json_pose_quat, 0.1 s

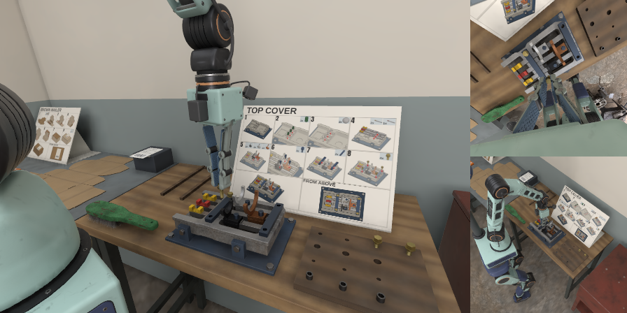R 362 26 149, -1 0 -100, -4 -100 0, 12. Base. Camera 53 -311 360, 68 64 -34, 67 -74 -6
{"arm": {"position": [0.362, 0.026, 0.149], "rotation": [0.001, -1.000, 0.022, 0.006], "gripper": 0.012}, "base": [0.000, 0.000, 0.000]}

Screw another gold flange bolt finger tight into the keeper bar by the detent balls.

{"arm": {"position": [0.354, 0.036, 0.145], "rotation": [0.001, -0.999, -0.053, 0.006], "gripper": 0.007}}
